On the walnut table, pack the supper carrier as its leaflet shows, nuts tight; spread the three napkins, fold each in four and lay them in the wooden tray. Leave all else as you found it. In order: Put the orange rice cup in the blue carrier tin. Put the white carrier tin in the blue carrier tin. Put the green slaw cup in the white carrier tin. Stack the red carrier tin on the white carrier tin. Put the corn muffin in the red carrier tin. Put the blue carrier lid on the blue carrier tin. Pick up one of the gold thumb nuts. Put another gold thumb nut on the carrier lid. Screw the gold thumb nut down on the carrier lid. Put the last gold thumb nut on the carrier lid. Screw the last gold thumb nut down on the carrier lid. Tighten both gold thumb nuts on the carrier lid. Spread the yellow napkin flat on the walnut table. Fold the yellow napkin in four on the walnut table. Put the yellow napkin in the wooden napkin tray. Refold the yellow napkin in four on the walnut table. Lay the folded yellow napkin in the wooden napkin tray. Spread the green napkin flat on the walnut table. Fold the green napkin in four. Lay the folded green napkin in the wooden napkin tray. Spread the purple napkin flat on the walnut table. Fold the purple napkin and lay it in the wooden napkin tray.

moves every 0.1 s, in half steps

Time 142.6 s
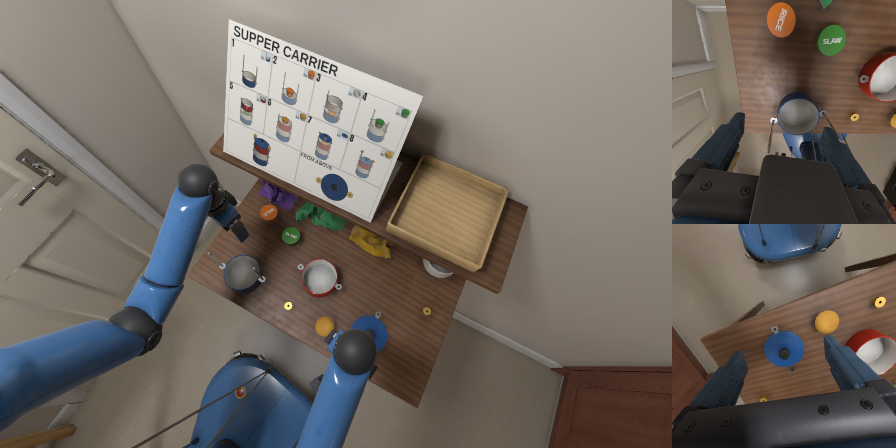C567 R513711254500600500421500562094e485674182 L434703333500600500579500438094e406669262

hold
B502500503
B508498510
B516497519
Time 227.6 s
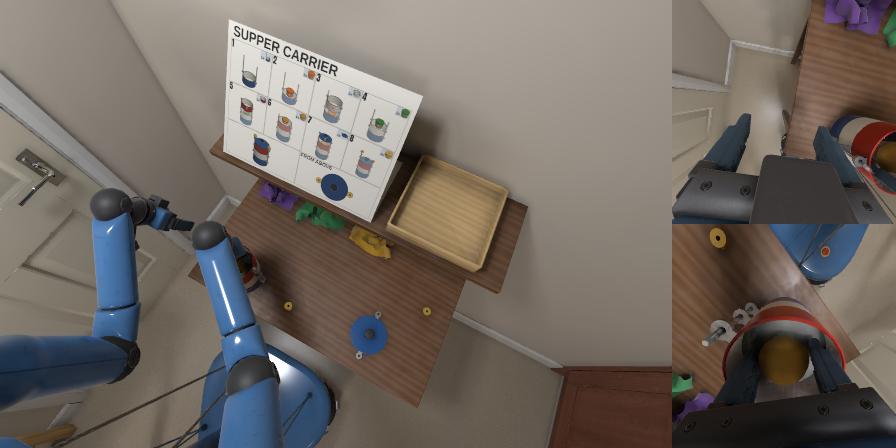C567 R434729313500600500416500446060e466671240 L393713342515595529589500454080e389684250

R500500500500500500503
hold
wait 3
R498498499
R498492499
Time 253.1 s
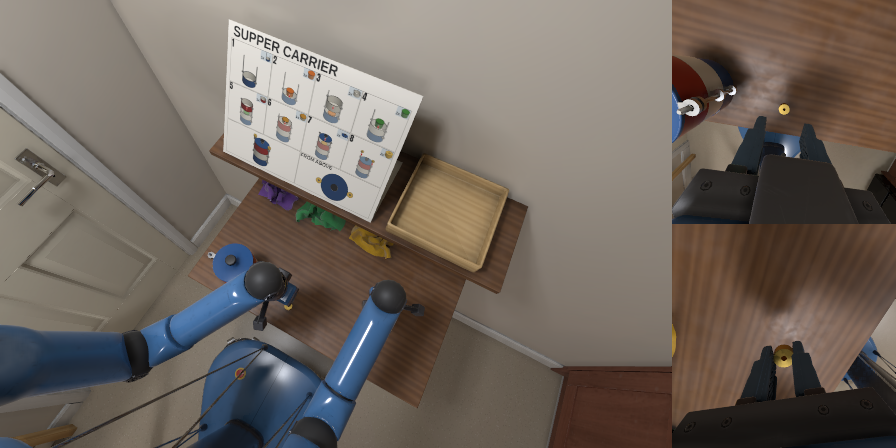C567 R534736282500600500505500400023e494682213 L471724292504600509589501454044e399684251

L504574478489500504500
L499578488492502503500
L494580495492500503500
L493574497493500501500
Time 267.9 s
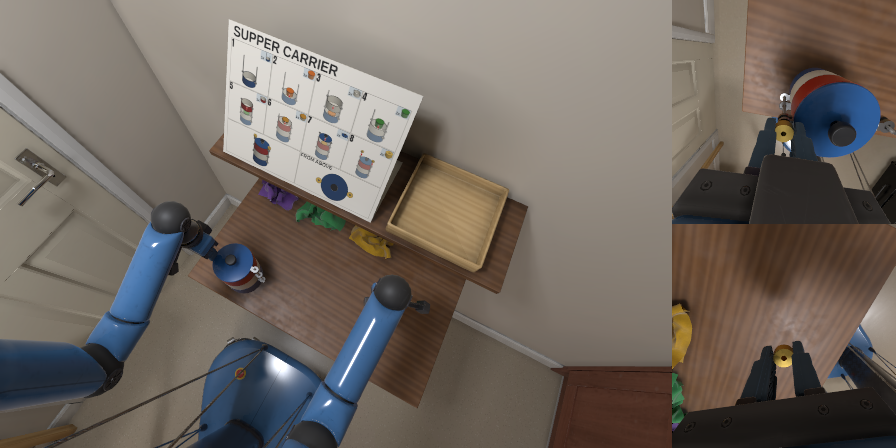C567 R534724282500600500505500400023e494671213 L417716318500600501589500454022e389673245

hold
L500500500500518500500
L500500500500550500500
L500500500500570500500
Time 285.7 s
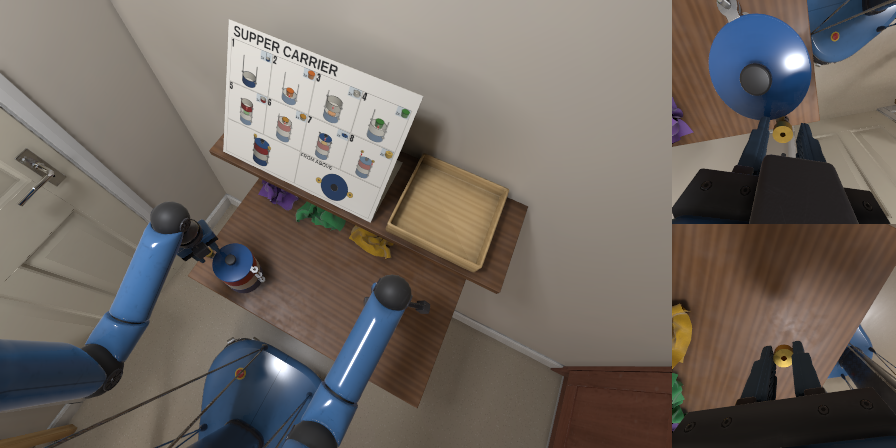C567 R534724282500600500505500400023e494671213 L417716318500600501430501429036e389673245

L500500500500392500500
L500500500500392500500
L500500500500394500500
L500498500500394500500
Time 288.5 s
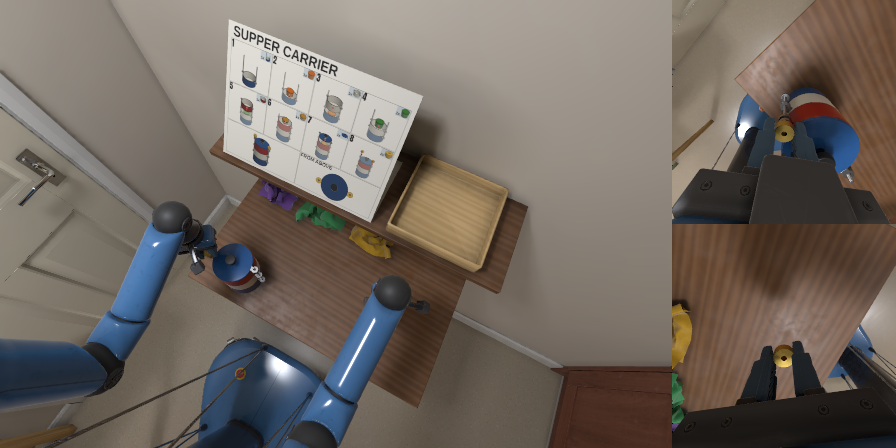C567 R534724282500600500505500400023e494671213 L417716318499600500598501522024e389673245

hold
L500500500500500500496
hold
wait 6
L500500500500512500500
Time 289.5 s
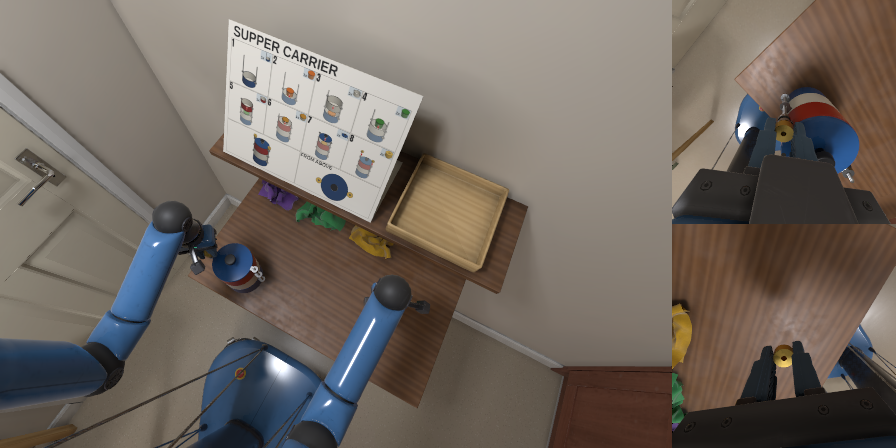C567 R534724282500600500505500400023e494671213 L417716318499600500598501520022e389673245

L500500500500544500500
L500500500500568500500
L500500500500576500500
L500500500500578500500
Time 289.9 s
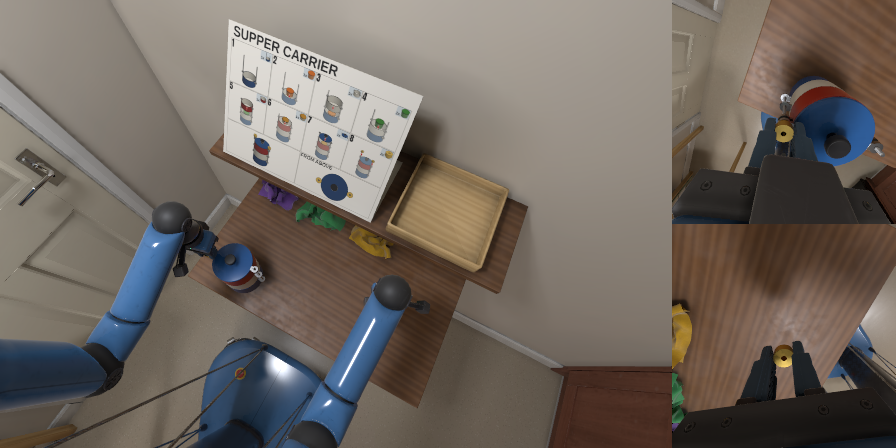C567 R534724282500600500505500400023e494671213 L417716318499600501596501471022e389673245

L500500500500578500500
L502500501500578500500
L502500501500578500500
L500500500500580500500
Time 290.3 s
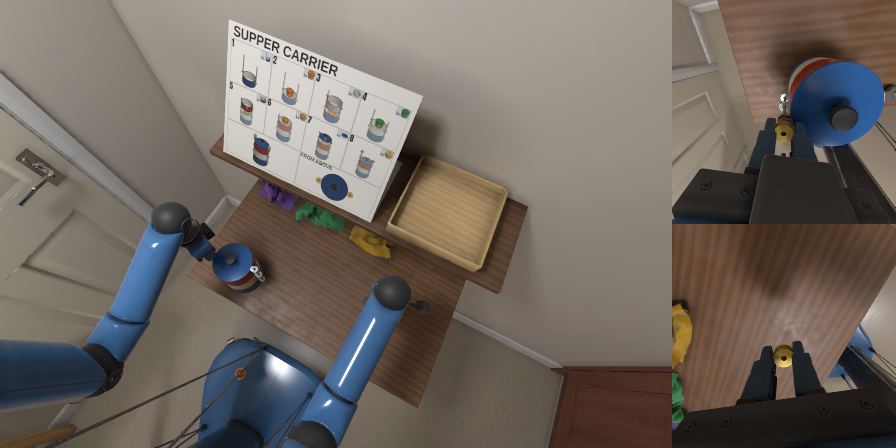C567 R534724282500600500505500400023e494671213 L417716318499600501568501427022e389673245

L501500498500578500500
L501500498499578502500
L500500500500578500500
L500500500500578500500
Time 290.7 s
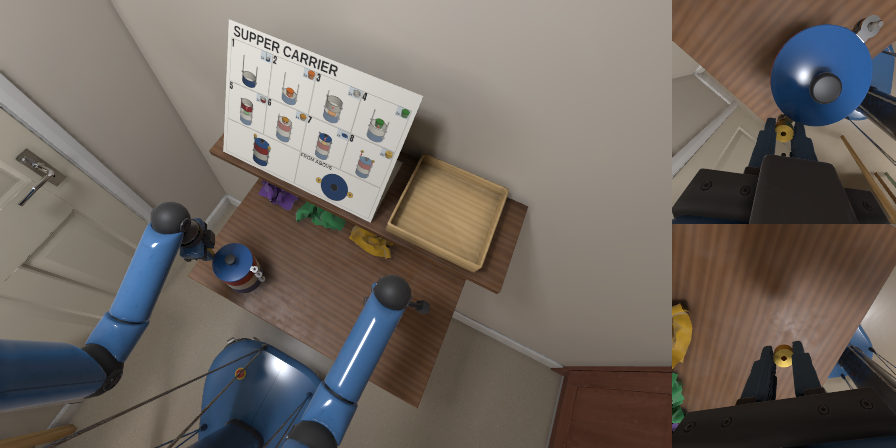C567 R534724282500600500505500400023e494671213 L417716318500600501508501400022e389673245

L501500498500578500500
L501500498500578500500
L500500500500578500500
L500500500500578500500
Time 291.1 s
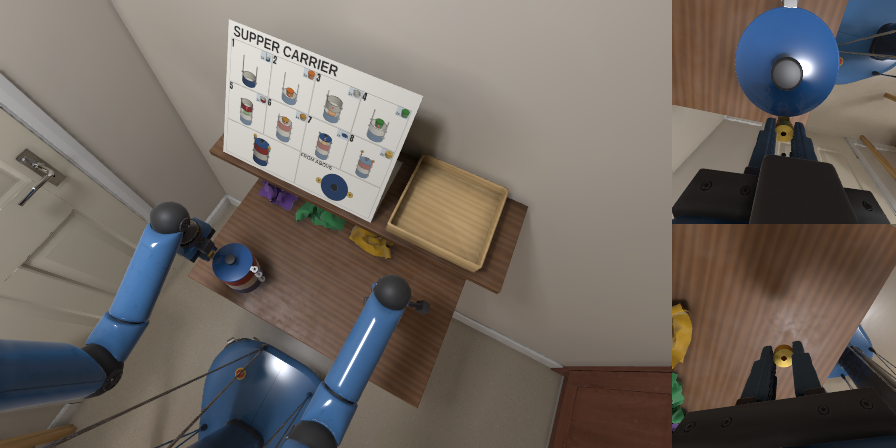C567 R534724282500600500505500400023e494671213 L417716318501600501450501413022e389673245

L500500500500578500500
L500500500500578500500
L500500500500578500500
L500500500499578502500
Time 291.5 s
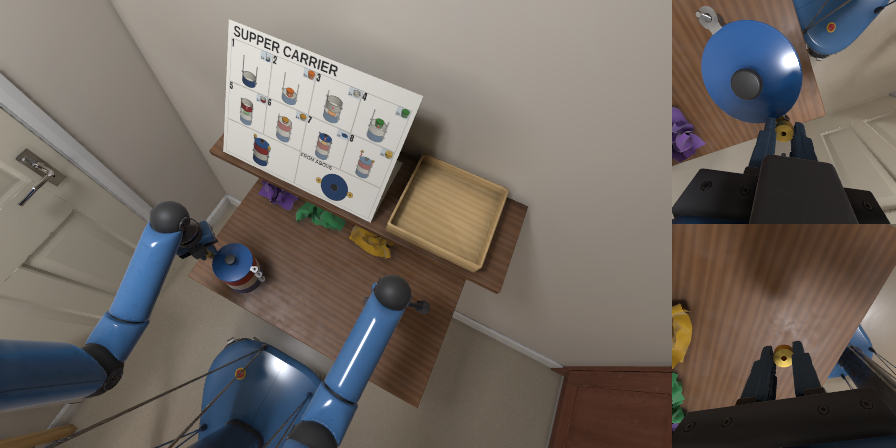C567 R534724282500600500505500400023e494671213 L417716318501600500410501456022e389673245

L500500500500566500500
L500500500500536500500
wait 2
L500500500500500500514
hold
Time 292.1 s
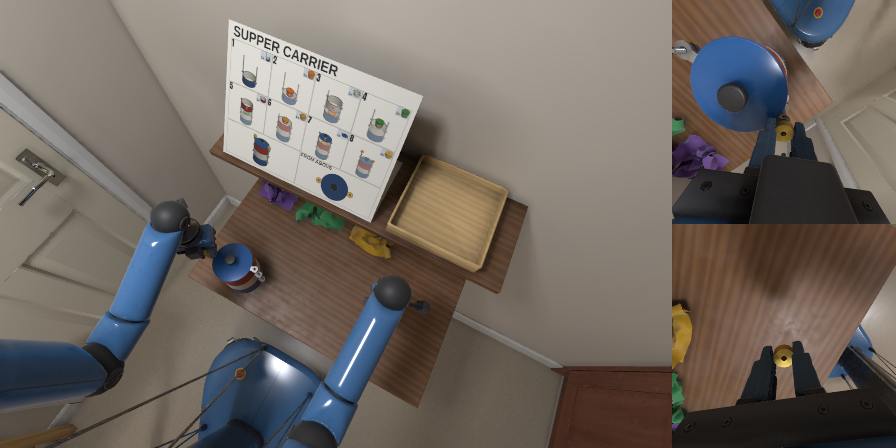C567 R534724282500600500505500400023e494671213 L417716318501600500402501479022e389673245

hold
hold
hold
hold
hold
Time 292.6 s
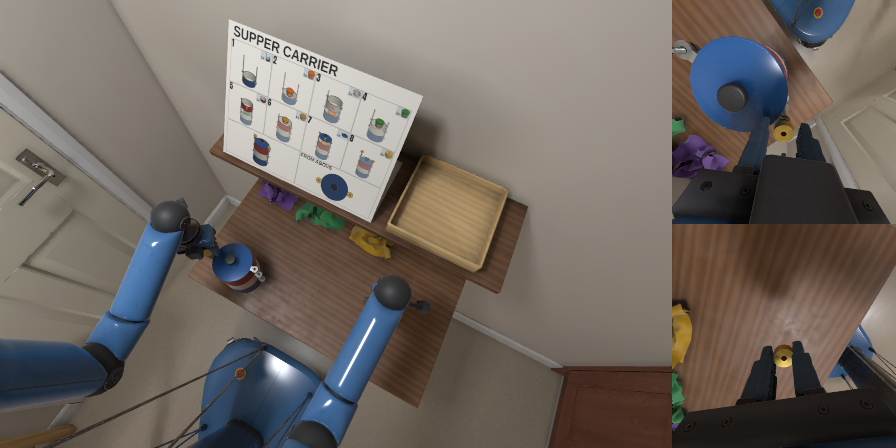C567 R534724282500600500505500400023e494671213 L417716318501600500402501479036e389673245

L500498500500484500500
L500498500500442500500
L500500500500406500500
L501500498500394500500
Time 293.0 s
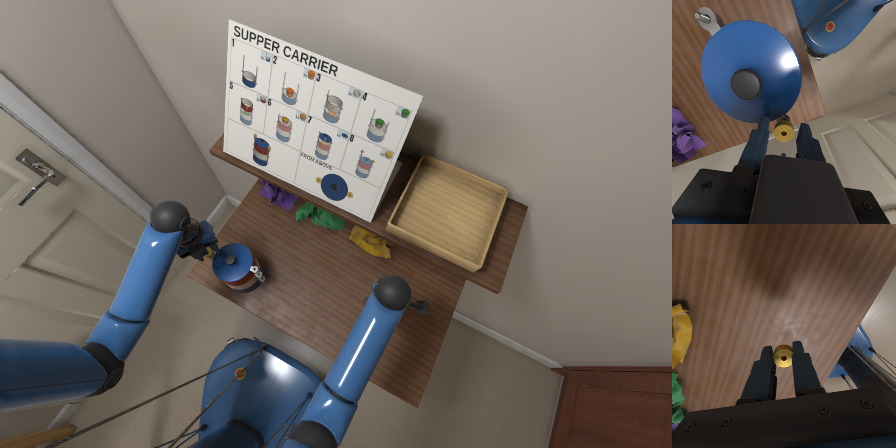C567 R534724282500600500505500400023e494671213 L417716318501600500418501442036e389673245

L499500497500394500500
L498500499500394500500
L500500500500392500500
L500500500500392500500
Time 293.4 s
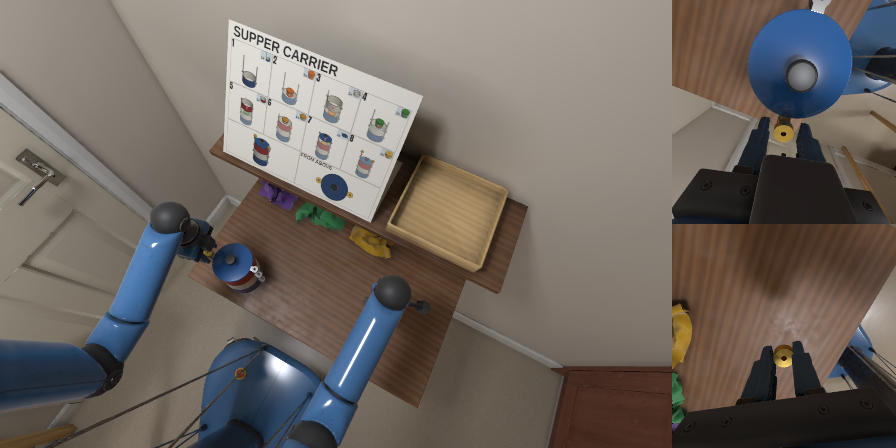C567 R534724282500600500505500400023e494671213 L417716318500600501476501403036e389673245

L500500500500394500500
L500500500500394500500
L500498500500394500500
L498498499500392500500
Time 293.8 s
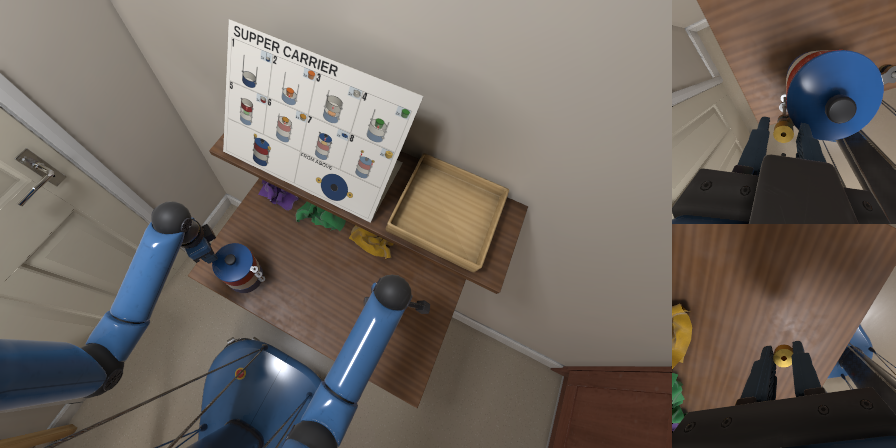C567 R534724282500600500505500400023e494671213 L417716318499600501562501422036e389673245

L498500499500392500500
L500500500500394500500
L501500498500394500500
L500500500500398500500
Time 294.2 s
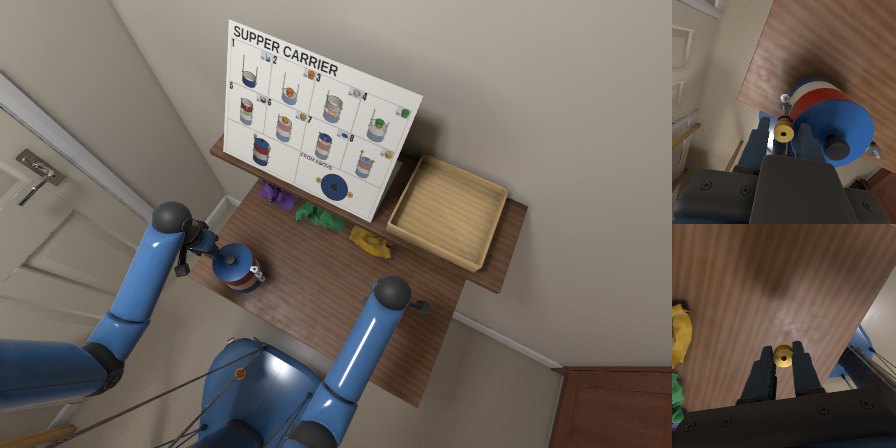C567 R534724282500600500505500400023e494671213 L417716318499600500600501492036e389673245

L500498500500434500500
L500498500500476500500
hold
hold
hold
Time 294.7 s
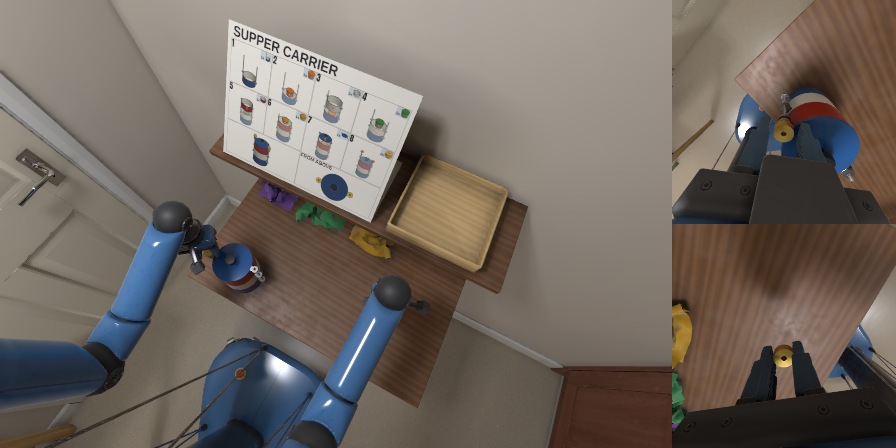C567 R534724282500600500505500400023e494671213 L417716318499600500598501521036e389673245

L500500500501500498496
hold
hold
hold
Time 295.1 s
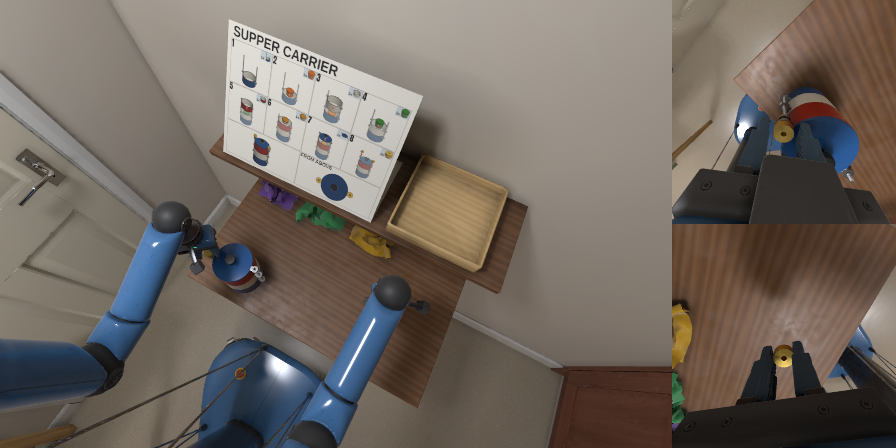C567 R534724282500600500505500400023e494671213 L417716318499600500598501521032e389673245

hold
L500500500500500500496
hold
L500498500500500500496
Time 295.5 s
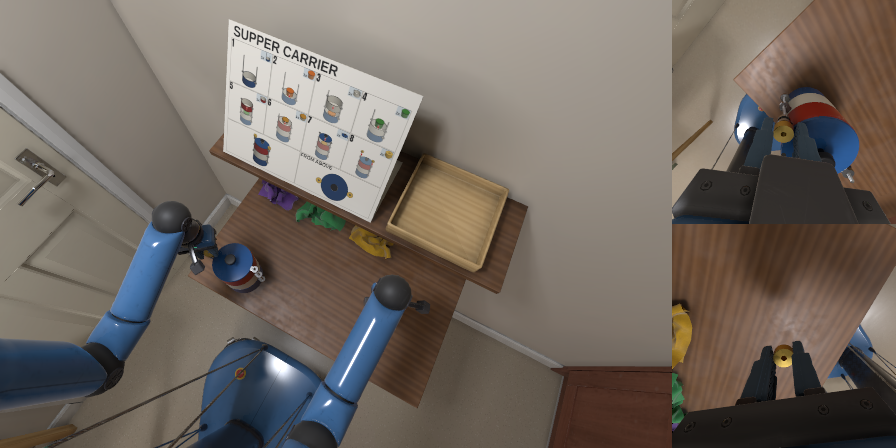C567 R534724282500600500505500400023e494671213 L417716318499600500598501521024e389673245

hold
L500500500500500500496
hold
L500500500500500500496
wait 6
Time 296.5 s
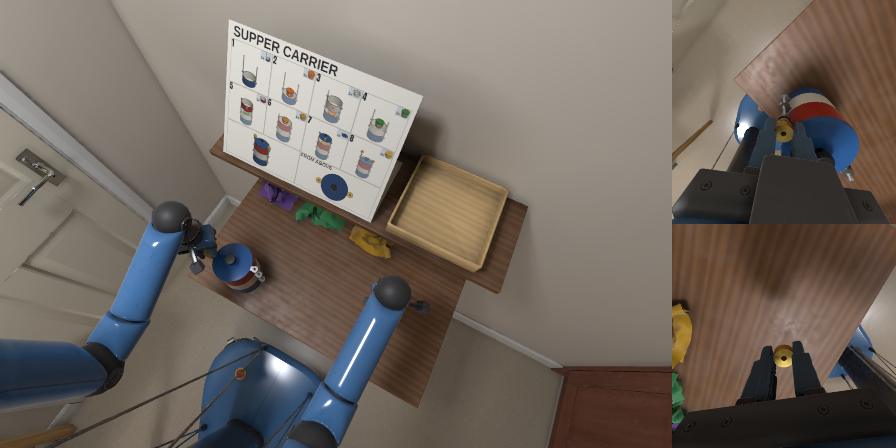C567 R534724282500600500505500400023e494671213 L417716318499600500598501521022e389673245

L500500500500514500500
L500500500502546501500
L500500500502570501500
L500500500499578502500
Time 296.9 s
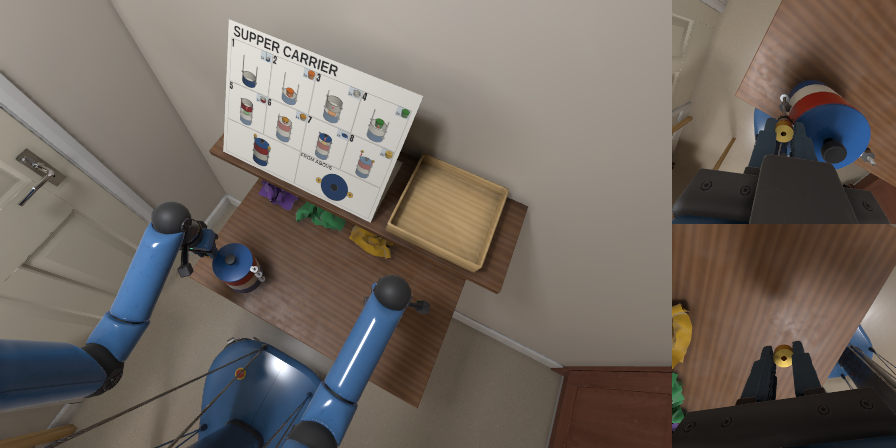C567 R534724282500600500505500400023e494671213 L417716318499600501599501483022e389673245

L500500500499578502500
L500500500500578500500
L500500500500578500500
L500500500500578500500
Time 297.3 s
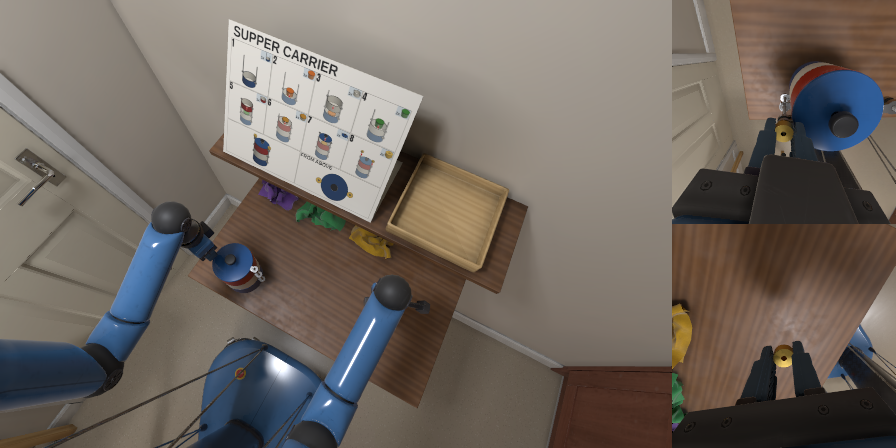C567 R534724282500600500505500400023e494671213 L417716318500600501572501431022e389673245

L500500500500578500500
L500500500500578500500
L500500500500578500500
L500500500500578500500
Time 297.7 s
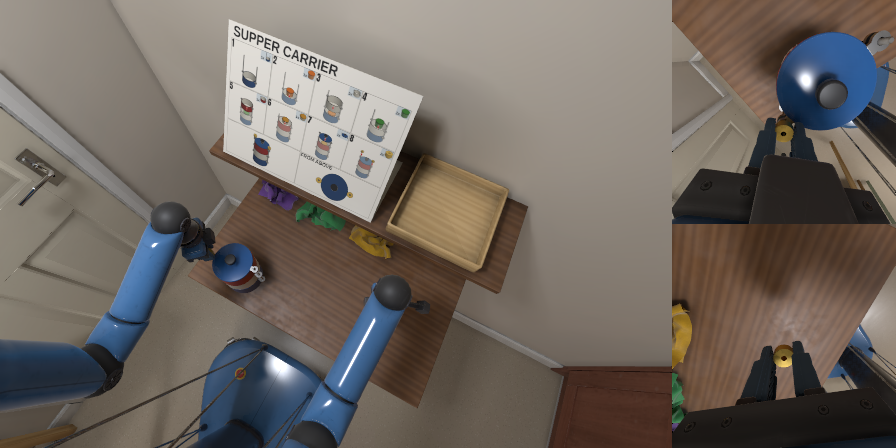C567 R534724282500600500505500400023e494671213 L417716318500600501521501402022e389673245

L500500500500578500500
L500500500500578500500
L500500500500578500500
L500500500500578500500
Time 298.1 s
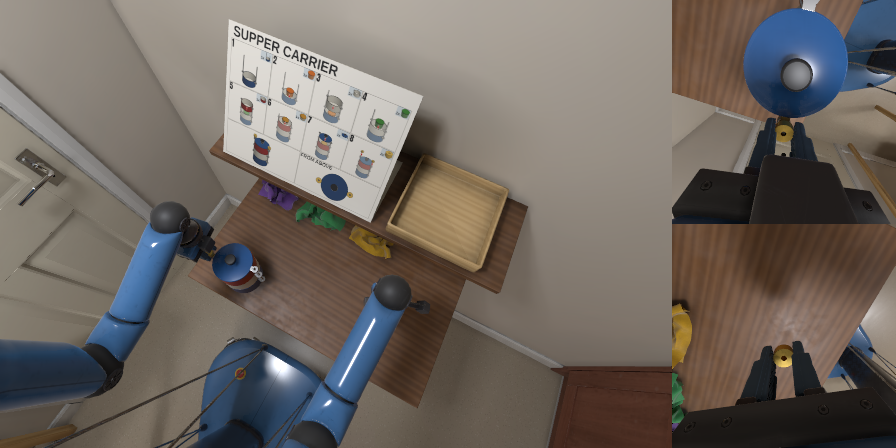C567 R534724282500600500505500400023e494671213 L417716318501600501469501405022e389673245

L500500500500578500500
L500500500500578500500
L500500500500578500500
L500500500500578500500
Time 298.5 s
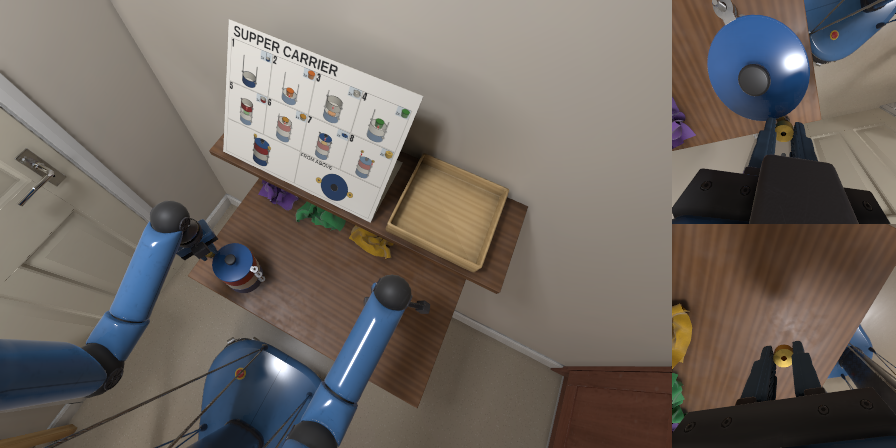C567 R534724282500600500505500400023e494671213 L417716318501600500416501445022e389673245

L500500500500578500500
L500500500500564500500
L500500500500532500500
hold
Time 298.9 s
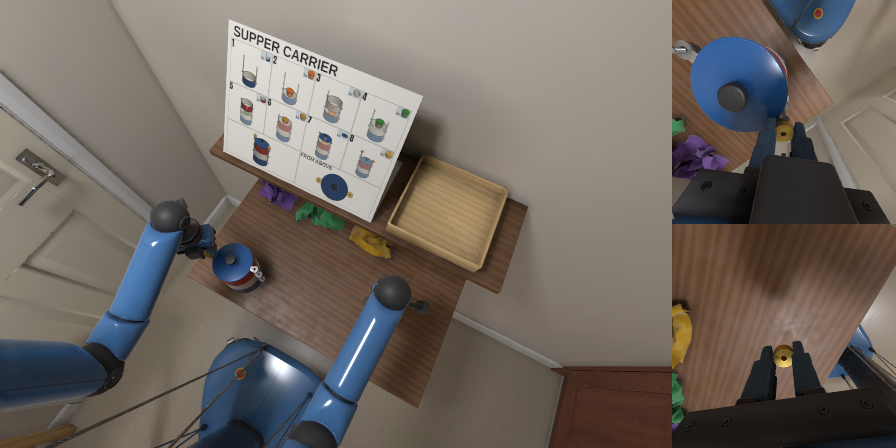C567 R534724282500600500505500400023e494671213 L417716318501600500402501479022e389673245

hold
L500500500500500500514
hold
hold
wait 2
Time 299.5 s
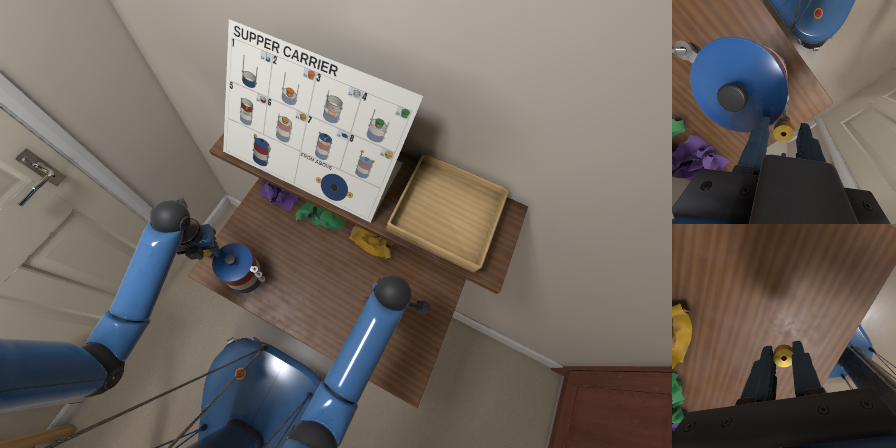C567 R534724282500600500505500400023e494671213 L417716318501600500402501479036e389673245

hold
hold
L500498500500480500500
L500498500500436500500
L500500500500404500500
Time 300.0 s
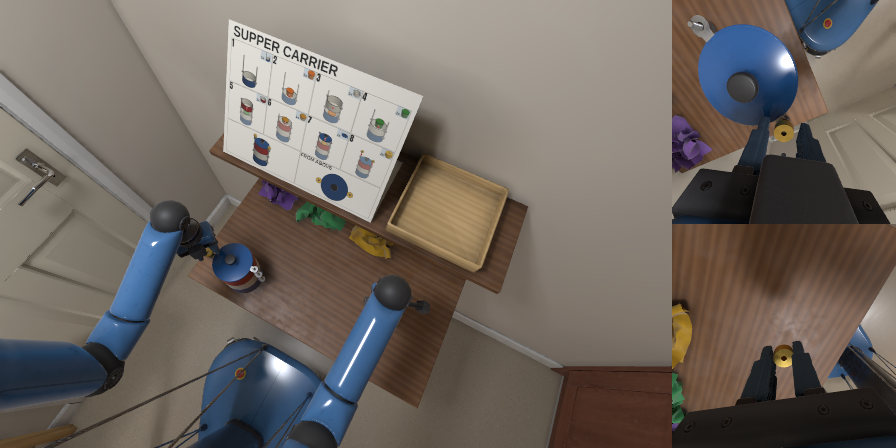C567 R534724282500600500505500400023e494671213 L417716318501600500409501458036e389673245

L500500500500396500500
L499500497500394500500
L499500497500392500500
L500500500500394500500
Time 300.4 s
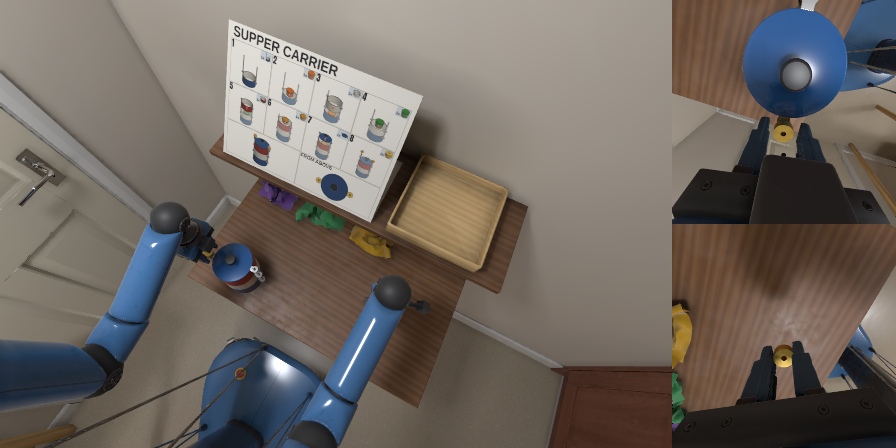C567 R534724282500600500505500400023e494671213 L417716318501600501478501402036e389673244

L500500500500394500500
L500500500500394500500
L500500500500394500500
L500498500500392500500
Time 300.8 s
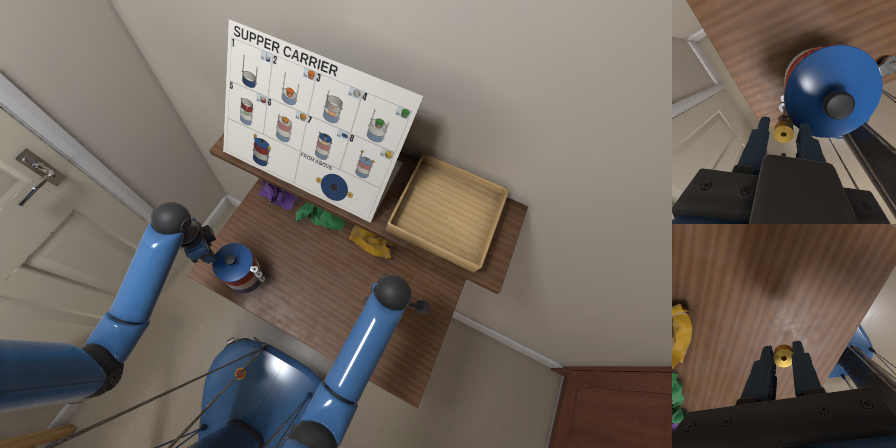C567 R534724282500600500505500400023e494671213 L417716318500600501556501417036e389673245

L498498499500392500500
L498500499500394500500
L500500500500394500500
L500500500500392500500
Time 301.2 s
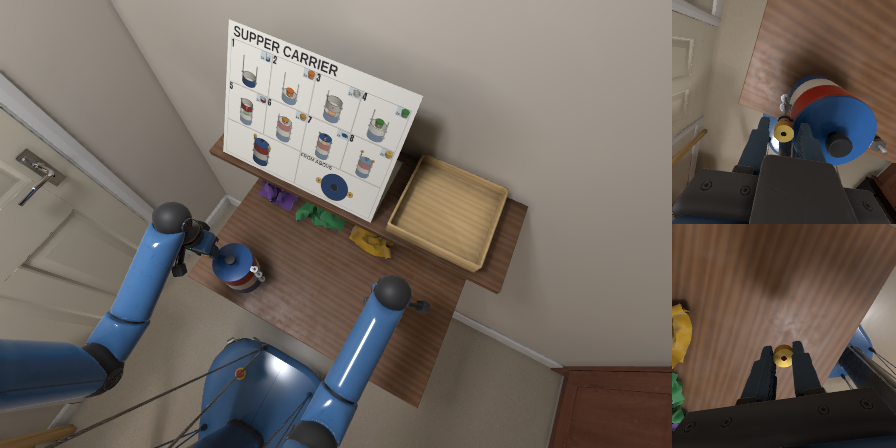C567 R534724282500600500505500400023e494671213 L417716318499600501599501484036e389673245

L500500500500400500500
L500498500500438500500
L500498500
hold
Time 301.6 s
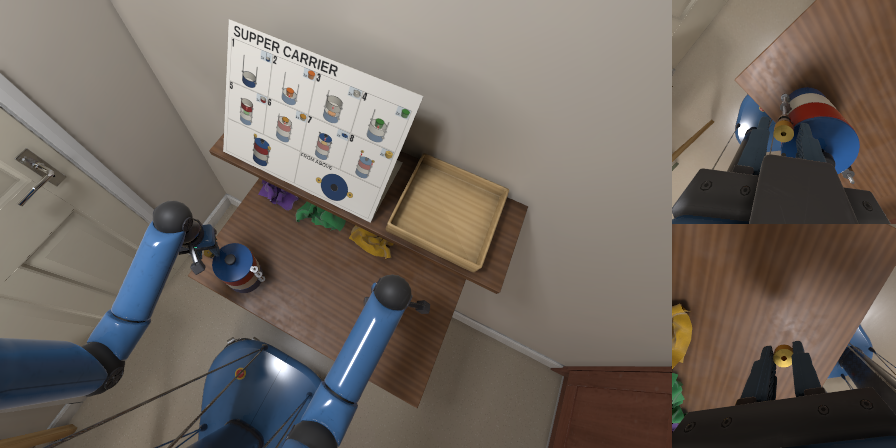C567 R534724282500600500505500400023e494671213 L417716318498600500598502521036e389673245

hold
hold
L500500500500500500496
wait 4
L498500499501500498496
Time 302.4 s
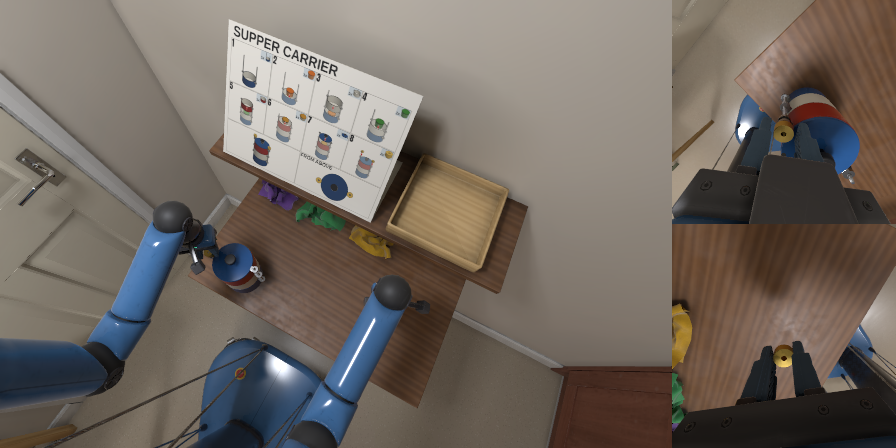C567 R534724282500600500505500400023e494671213 L417716318498600500598502521032e389673245

hold
L500498500500500500496
hold
L500500500500500500496
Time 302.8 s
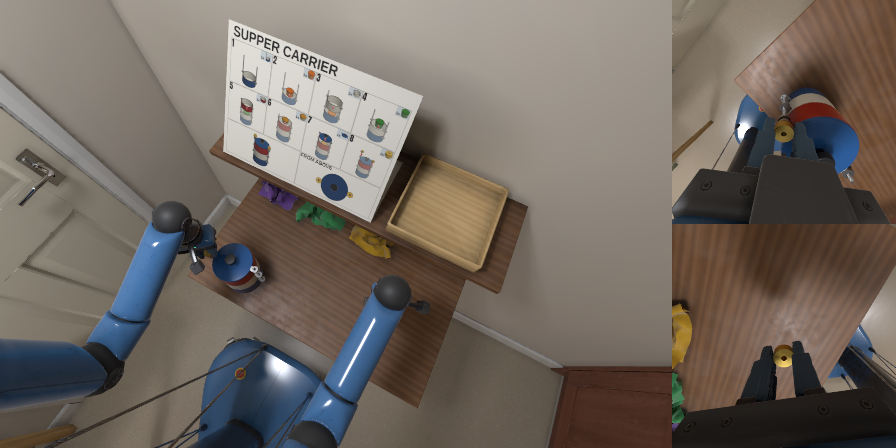C567 R534724282500600500505500400023e494671213 L417716318499600500598501521024e389673245

hold
L498500499500500500496
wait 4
L500500500
hold
hold
L500500500500518500500
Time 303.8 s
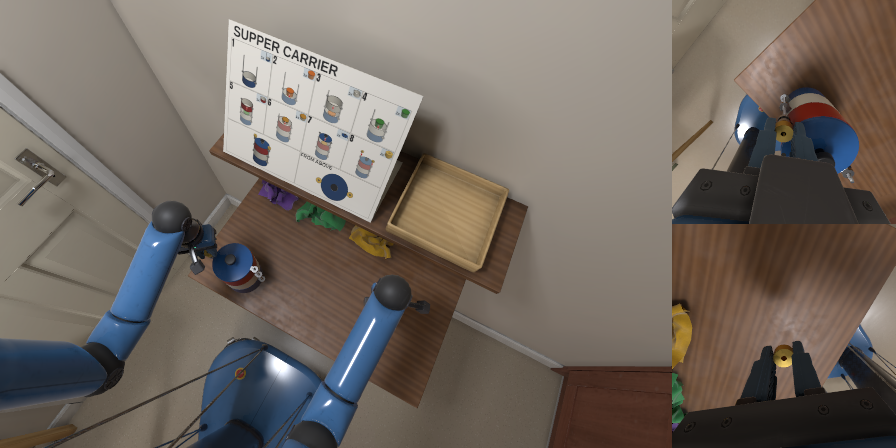C567 R534724282500600500505500400023e494671213 L417716318499600501598501521022e389673245

L500500500500550500500
L500500500500570500500
L500500500502578501500
L500500500502578501500
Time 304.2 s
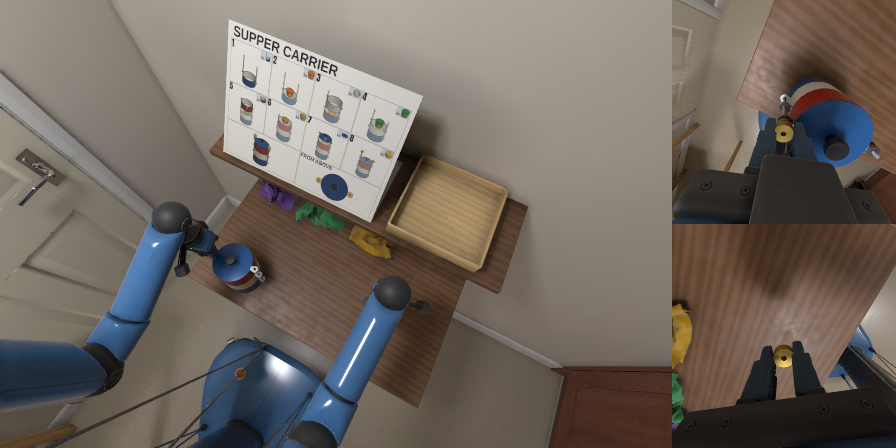C567 R534724282500600500505500400023e494671213 L417716318499600501598501482022e389673245

L500500500500578500500
L500500500499578502500
L500500500499578502500
L500500500500578500500
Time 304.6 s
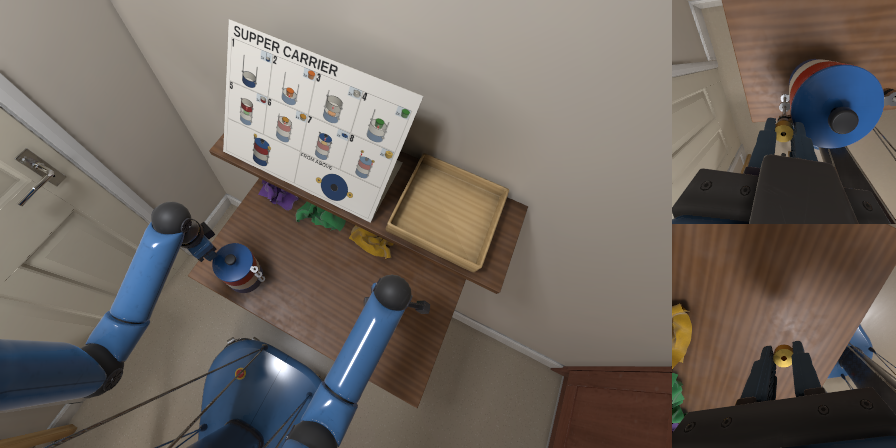C567 R534724282500600500505500400023e494671213 L417716318500600501566501425022e389673245

L500500500500578500500
L500500500500578500500
L500500500500578500500
L500500500500578500500
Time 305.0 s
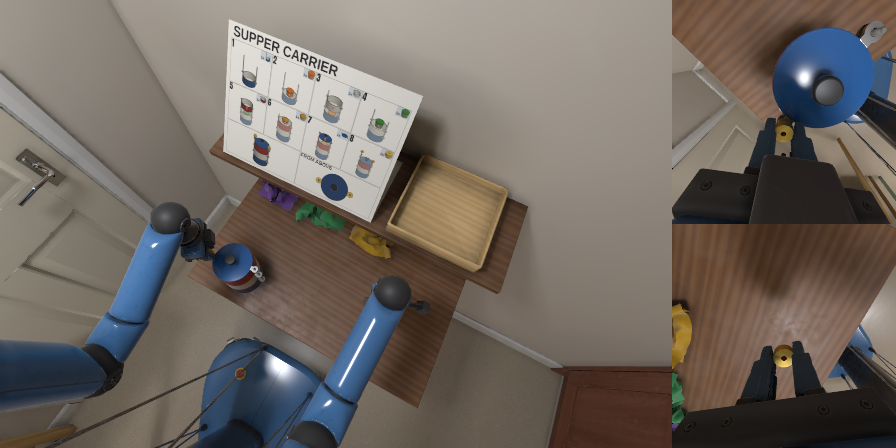C567 R534724282500600500505500400023e494671213 L417716318500600501519501402022e389673245

L500500500500578500500
L498500499500578500500
L498500499500578500500
L500500500500578500500
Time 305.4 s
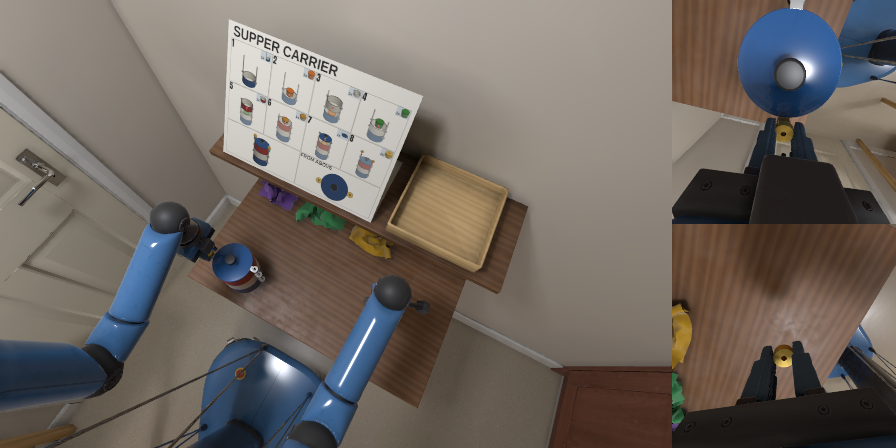C567 R534724282500600500505500400023e494671213 L417716318501600501454501411022e389673245

L500500500500578500500
L500500500500580500500
L498500499500578500500
L498500499500578500500
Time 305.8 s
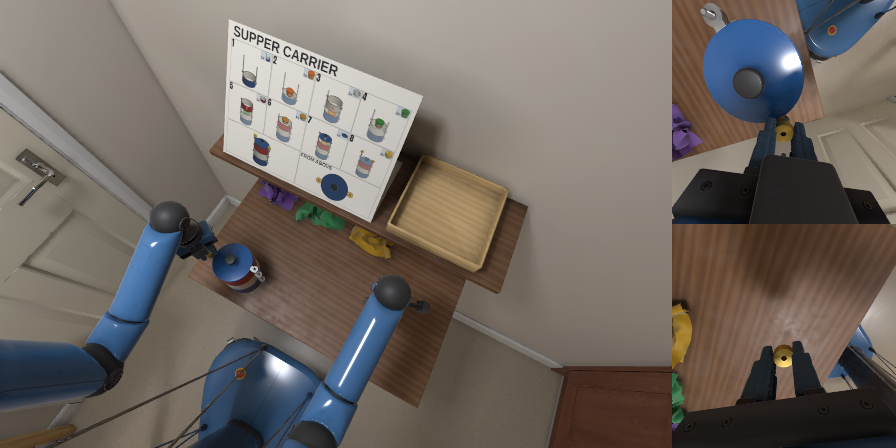C567 R534724282500600500505500400023e494671213 L417716318501600500412501453022e389673245

L500500500500560500500
L500500500500528500500
hold
hold
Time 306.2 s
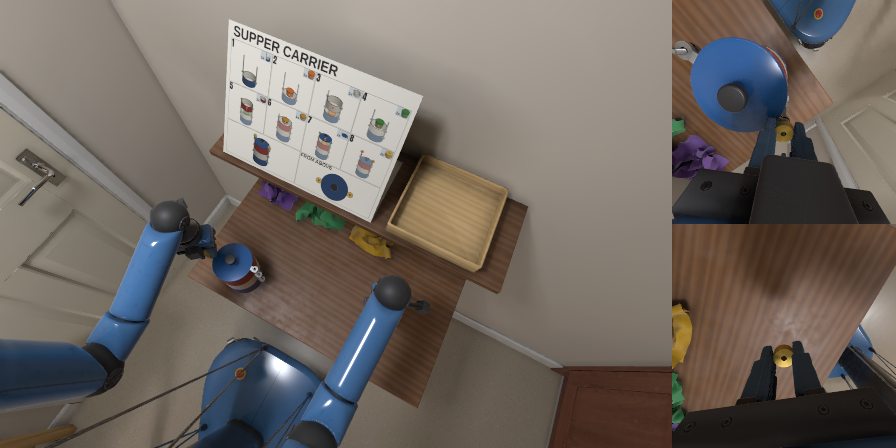C567 R534724282500600500505500400023e494671213 L417716318501600500402501479022e389673245

L500500500500500500514
hold
hold
hold
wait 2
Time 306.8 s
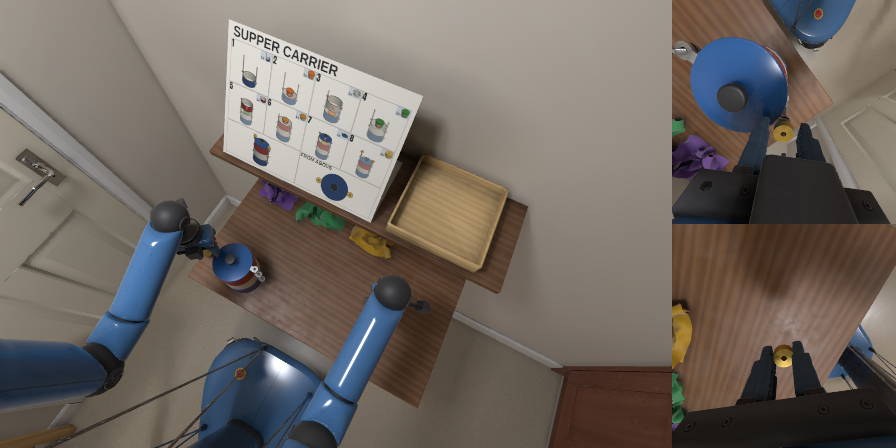C567 R534724282500600500505500400023e494671213 L417716318501600500402501478036e389673245

hold
hold
L500498500500476500500
L500498500500432500500
L500500500500404500500
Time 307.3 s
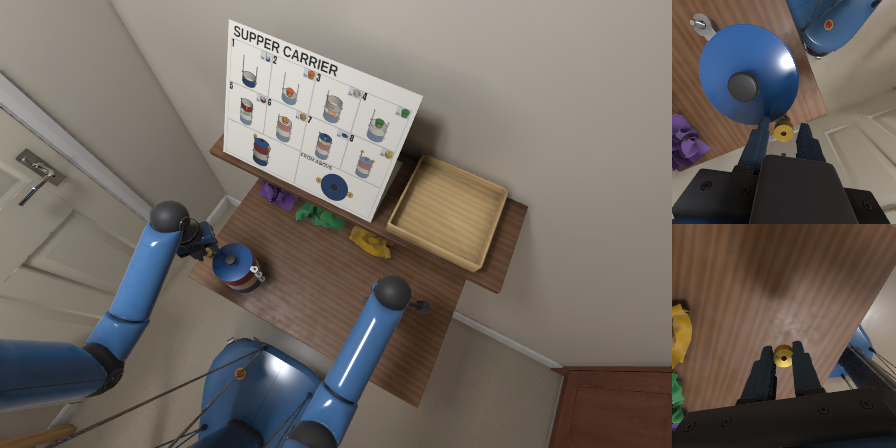C567 R534724282500600500505500400023e494671213 L417716318501600500415501447036e389673245

L500500500500394500500
L500500500500392500500
L500500500500394500500
L498500499500394500500
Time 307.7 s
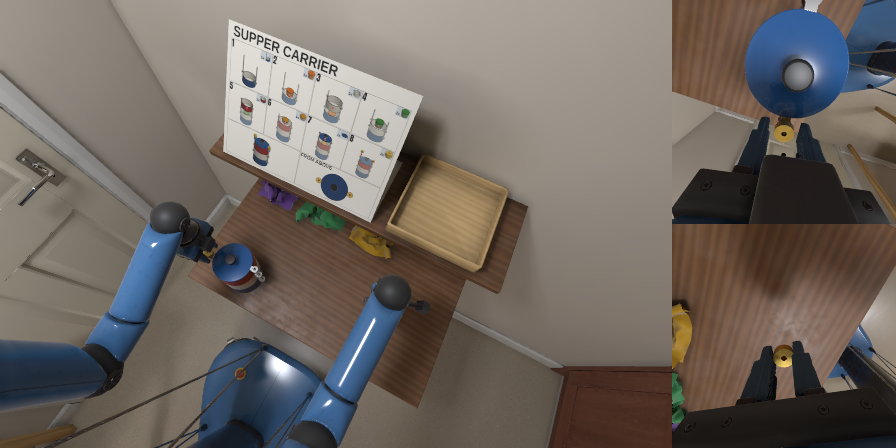C567 R534724282500600500505500400023e494671213 L417716318501600501480501402036e389673245

L498500499500392500500
L501500498500394500500
L501500498500394500500
L500498500500392500500
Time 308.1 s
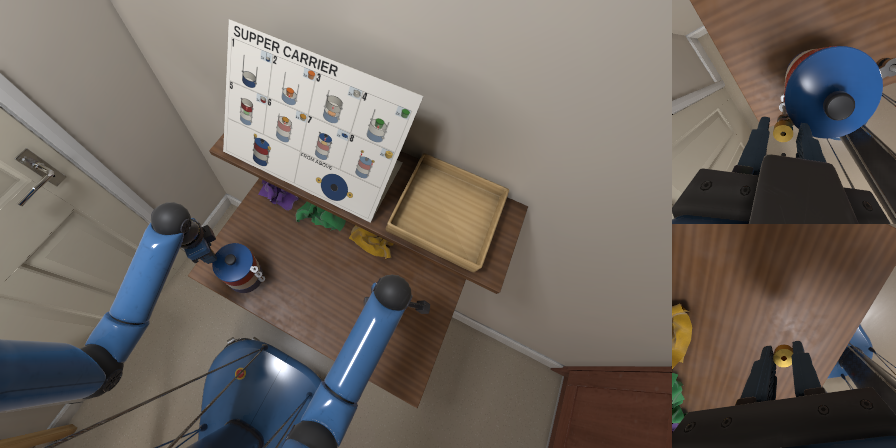C567 R534724282500600500505500400023e494671213 L417716318500600502558502418036e388673244

L499498502500394500500
L498500499500394500500
L498500499500392500500
L500500500500394500500
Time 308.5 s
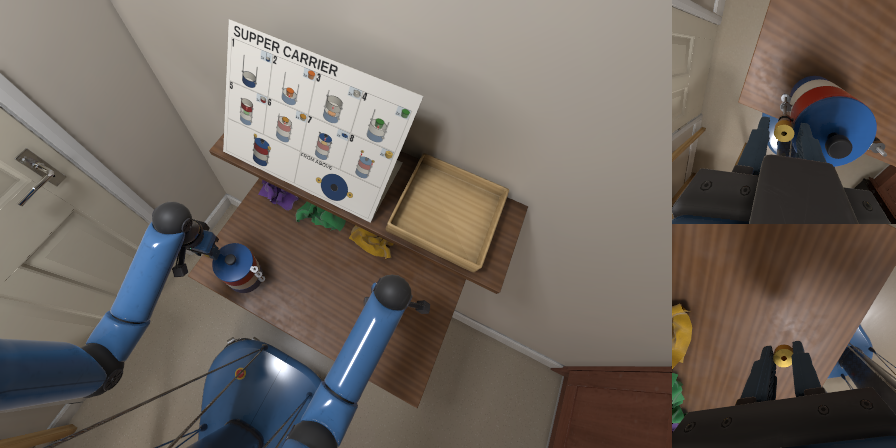C567 R534724282500600500505500400023e494671213 L417716318499600501597502476036e389673245

L500500500500404500500
L500500500501442498500
L500498500
L500498500500498500500
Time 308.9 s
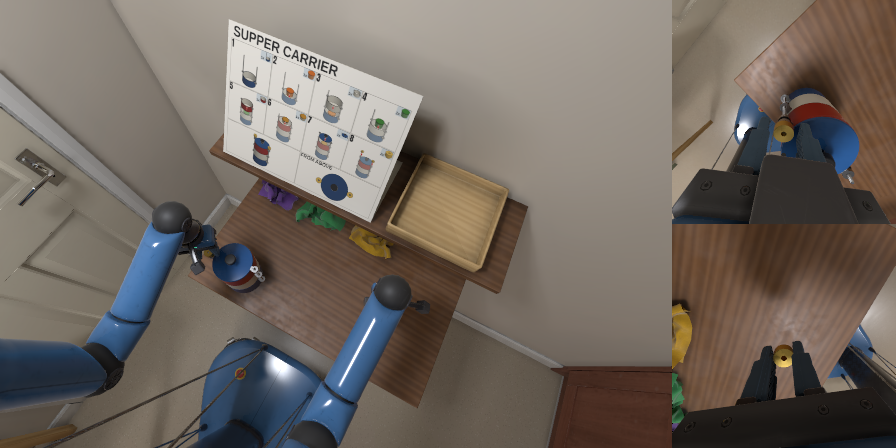C567 R534724282500600500505500400023e494671213 L417716318499600501598501522036e389673245

hold
hold
L500500500500500500496
hold
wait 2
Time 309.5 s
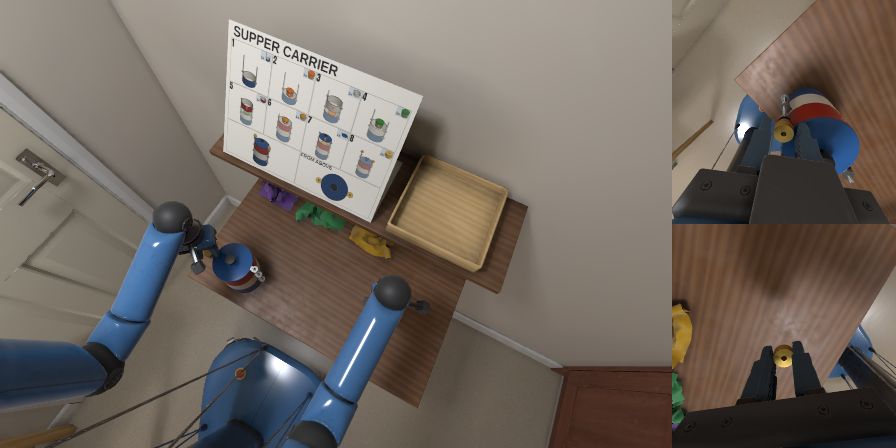C567 R534724282500600500505500400023e494671213 L417716318499600500598501522032e389673245

L500498500500500500496
hold
L500500500500500500496
hold
